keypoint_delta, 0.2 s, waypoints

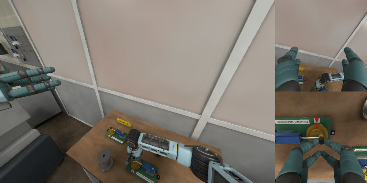R -13 661 307, 4 99 9, -90 -1 44, 9, tips 19 -12 131, 19 14 131, -19 5 131, -19 -7 131. L -279 117 269, 62 7 78, 73 -41 -55, 112, tips 19 66 131, 19 -66 131, -19 -66 131, -19 66 131. Base. Camera 737, 0 50 86, 100 0 0

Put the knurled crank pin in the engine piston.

R500499500504499498496499502t500498500i500502500m500502500r500498500 L500500500500500500500500500 B500500500
